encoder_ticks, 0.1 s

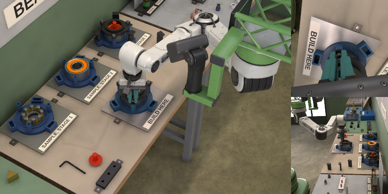R joints 48 76 -92 133 78 -99 145, 732 71 81, 0 0 -100, 87 49 0, 11. Torso joints 405. Base. Camera 91 1066 1364, 35 -59 -73, -86 -51 0
2597,2912,1005,3564,2938,927,3696,11,405,0,0,2048

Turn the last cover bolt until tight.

2595,2900,1009,3563,2933,915,3888,26,405,0,0,2048
